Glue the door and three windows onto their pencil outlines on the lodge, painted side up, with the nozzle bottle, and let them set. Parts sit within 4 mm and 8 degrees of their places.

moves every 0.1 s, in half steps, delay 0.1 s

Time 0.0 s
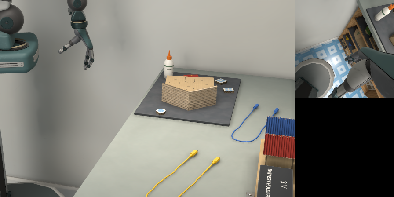C524 R428668722443582493581557511096t515488623i521606624m504606625e379540712

hold
B505500500
B518500500
B534500500
B542500500
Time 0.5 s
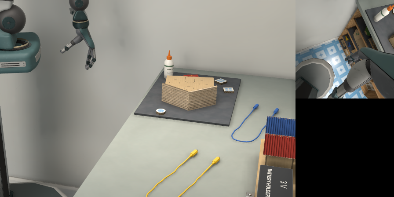C524 R432668722444582493582557511096t515488623i521606624m504606625e381540712

B539500500
B525500500
hold
hold
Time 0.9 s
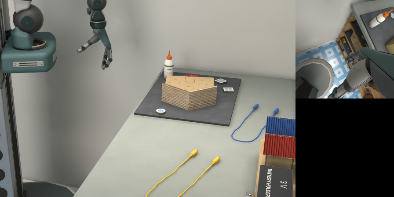C524 R447668724443582493581557511096t515488623i521606624m504606625e396540714

hold
hold
hold
hold
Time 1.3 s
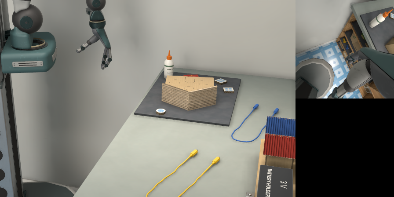C524 R446668724443582493581557511096t515488623i521606624m504606625e396540714

hold
R517498498500502498500t500510501i500490501m500489500
R536494497501508496500t500512501i500488501m500488500
R557492494502516492500t500512501i500486501m500488500
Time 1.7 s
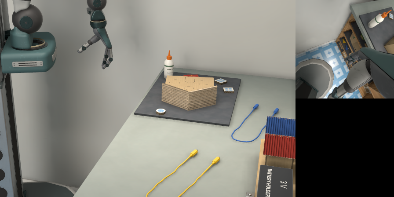C524 R448668724444583493582556510093t515493624i521600626m504601625e397540714

R572492494503524486500t500512500i500489500m500488500
R574492494505528481500t500512500i500489500m500488500
R567494495506530477500t500512500i500490500m500488500
R559496495506530477500t500509500i500495500m500497500
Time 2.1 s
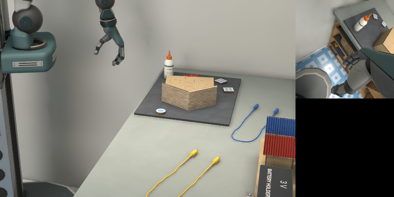C524 R462666724453588504588548496063t515508624i521585626m504586625e402541714

R555498494508530477500t500503500i500497500m500496500
R553502495508528475500t500509499i500493499m500496499
R549502494508528475500t501521497i500485498m500491499
R547502495510528476500t500505500i500496500m500498500
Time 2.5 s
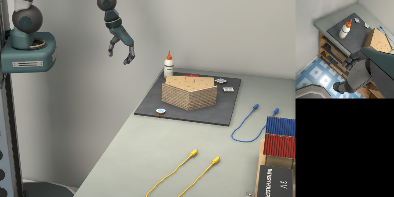C524 R475666723470594518592533479047t515517624i521578625m504580625e404542714

R546502497513528474500t500493501i500505501m500502501
R546504497513526474500
R546506497513526474500i500506500m500502500
R546508499515526475500
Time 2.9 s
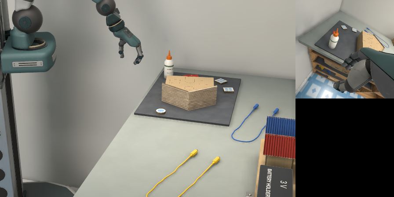C524 R485667723492595530591519463049t515515625i521579626m504580626e407542713

R544508499517524475500
R546510499517524473500
R545510501517522473500
R547512504519520474500
